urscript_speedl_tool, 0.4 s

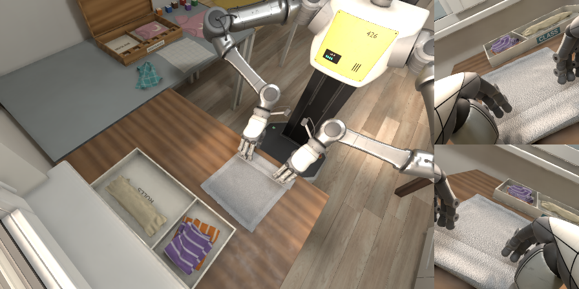R 196 732 465, 13 97 -20, -64 -8 -77, 59, tips 13 14 134, 25 89 135, 6 90 135, -12 89 132. L 295 733 384, -23 97 7, 63 9 77, 58, tips 13 -14 134, 25 -88 135, 7 -89 135, -12 -88 131. Base. Camera 774, 5 83 56, 100 -6 0

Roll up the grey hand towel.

speedl(in_tool([-0.004, -0.015, 0.017, -0.25, 0.01, -0.06]), a=5) # right
rq_move(143) # right
set_thumb([0.002, 0.007, -0.001]) # right
set_index([0.000, -0.012, 0.000]) # right
set_middle([0.000, -0.009, 0.000]) # right
set_ring([0.000, -0.008, 0.000]) # right
speedl(in_tool([-0.003, 0.016, 0.016, 0.26, 0.00, 0.07]), a=5) # left
rq_move(138) # left
set_thumb([0.003, -0.003, 0.000]) # left
set_index([0.000, 0.008, 0.000]) # left
set_middle([-0.001, 0.012, 0.000]) # left
set_ring([0.000, 0.007, 0.000]) # left
set_base([0.000, 0.000, 0.000])
